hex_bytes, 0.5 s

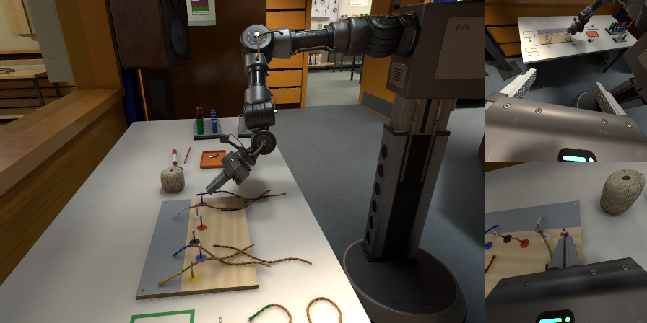R -105 445 781, -75 63 -19, -25 0 97, 3. L 711 35 509, -81 53 26, 34 7 94, 110. Camera 492, -1 42 91, 100 2 0

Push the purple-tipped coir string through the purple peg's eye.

85A800876800800800B63800800800800800800000
